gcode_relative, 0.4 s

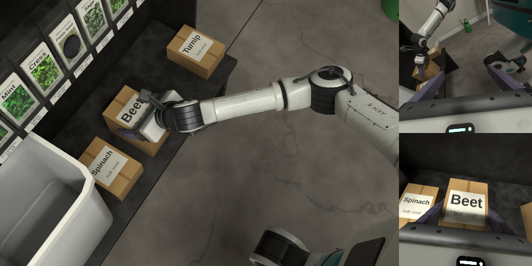R 672 -213 86, 66 0 -75, 0 -100 0, 104. L 299 84 225, 5 -85 -52, -95 12 -28, 128. Camera 326 72 992, 17 -34 -92, -85 -52 3

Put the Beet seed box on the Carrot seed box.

T1 G91 G1 X0.6 Y-0.8 Z-3.3 A0.0 B0.0 C0.0 S123.3
